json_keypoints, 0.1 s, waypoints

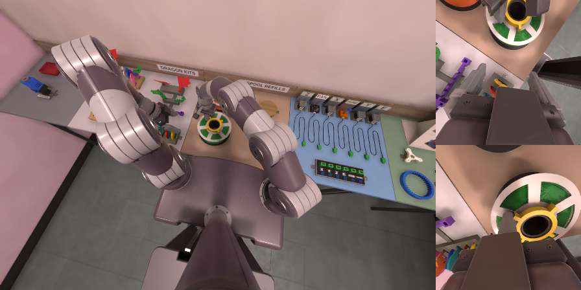R 433 169 83, -1 0 -100, -16 -99 0, 0. L 324 302 167, 17 -47 -87, -91 -41 4, 94. Base. Camera -3 15 823, 35 7 -93, 21 -98 0
{"right": {"points": [434.2, 168.1, 202.7, 434.3, 178.5, 82.7, 431.2, 158.7, 82.7]}, "left": {"points": [303.5, 358.6, 270.6, 272.3, 279.1, 168.9, 376.0, 325.5, 164.4]}, "base": [0.0, 0.0, 0.000]}

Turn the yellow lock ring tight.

{"right": {"points": [459.5, 110.4, 202.5, 459.9, 121.3, 82.6, 457.1, 101.5, 82.5]}, "left": {"points": [303.2, 357.5, 271.1, 271.8, 278.3, 169.3, 375.5, 324.8, 164.7]}, "base": [0.2, 0.3, 0.000]}
